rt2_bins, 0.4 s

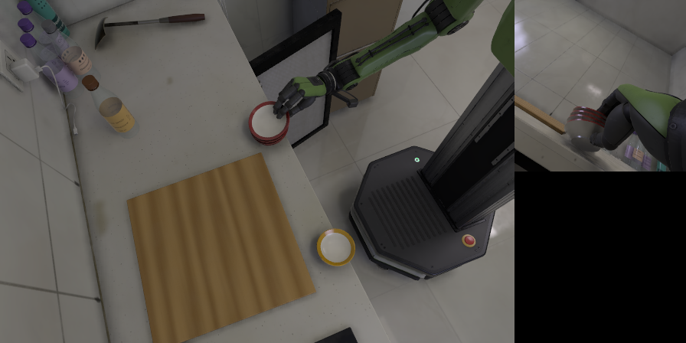R 476 -241 457, 90 17 -40, 39 7 92, 19, tips 14 22 124, 23 55 125, 7 57 125, -11 43 56. Base. Camera 631 269 1254, -4 -43 -90, -93 34 -11

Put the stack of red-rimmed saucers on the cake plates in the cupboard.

0 130 128 145 128 128 133 243 128 128 128 128 128 128 128 128 128 128 128 128 128 128 128
